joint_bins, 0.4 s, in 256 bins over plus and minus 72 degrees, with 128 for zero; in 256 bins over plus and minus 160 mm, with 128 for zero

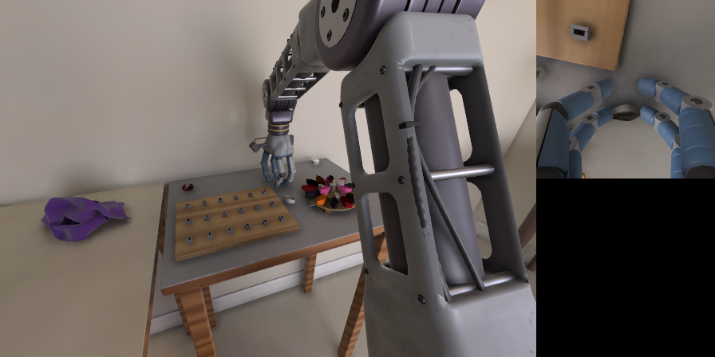R joints 6 25 89 0 65 -20, 887 -65 22, 1 -1 -100, 97 25 1, 25, tips 18 -21 146, 18 21 146, -18 24 148, -18 -23 147. Torso joints 125. Base. Head -19 28. Camera 327 160 344, 83 -29 -47, -33 -94 0

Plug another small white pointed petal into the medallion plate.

127 128 129 127 127 129 51 128 128 128 128 128 128 128 126 127 128 129 127 128 128 128 128 128 128
